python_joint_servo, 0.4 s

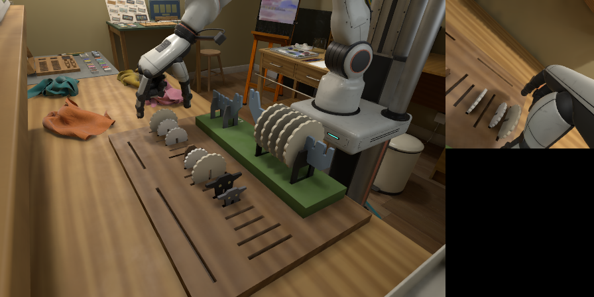R joints 14 14 108 6 26 -34, 671 -123 95, -1 -9 -100, 100 1 -1, 83, tips 21 -5 177, 21 137 178, 9 62 105, -14 58 93, -31 56 85. Torso joints 417. Camera 912 583 405, -45 -72 -52, -86 52 3
arm.servo_j([0.250, 0.246, 1.876, 0.113, 0.451, -0.590])
arm.gripper.move(0.083)
arm.move_thumb(0.021, -0.005, 0.177)
arm.move_index(0.021, 0.137, 0.178)
arm.move_middle(0.009, 0.062, 0.105)
arm.move_ring(-0.014, 0.058, 0.093)
arm.move_little(-0.031, 0.056, 0.085)
torso.move(0.417)

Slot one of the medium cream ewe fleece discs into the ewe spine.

arm.servo_j([0.258, 0.298, 1.900, 0.194, 0.352, -0.633])
arm.move_little(-0.030, 0.056, 0.084)
